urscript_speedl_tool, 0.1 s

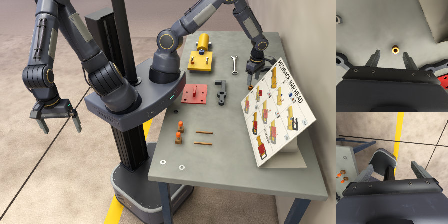R -421 637 674, 0 100 0, -100 0 0, 110. L 412 837 1201, 0 100 0, -72 0 -70, 65. Base. Camera 1712, -4 65 76, 100 7 0

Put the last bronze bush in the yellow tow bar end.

speedl(in_tool([0.000, 0.000, 0.000, 0.00, 0.00, 0.00]), a=5) # right
rq_move(0) # right
speedl(in_tool([-0.001, 0.001, 0.110, 0.00, 0.00, 0.00]), a=5) # left
rq_move(104) # left
set_base([0.000, 0.000, 0.00])
